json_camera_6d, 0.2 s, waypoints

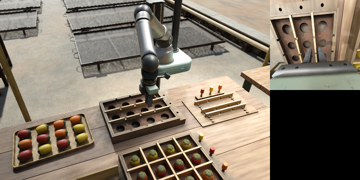R 67 64 1075, 1 81 59, 35 55 -76, 21. Base. Camera 802, -1 -81 -59
{"arm": {"position": [0.067, 0.064, 1.075], "rotation": [0.938, -0.207, 0.277, 0.346, 0.548, -0.761], "gripper": 0.021}, "base": [0.000, 0.000, 0.000]}

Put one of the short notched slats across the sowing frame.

{"arm": {"position": [0.119, 0.047, 1.086], "rotation": [0.939, -0.206, 0.274, 0.343, 0.550, -0.762], "gripper": 0.021}, "base": [0.000, 0.000, 0.000]}
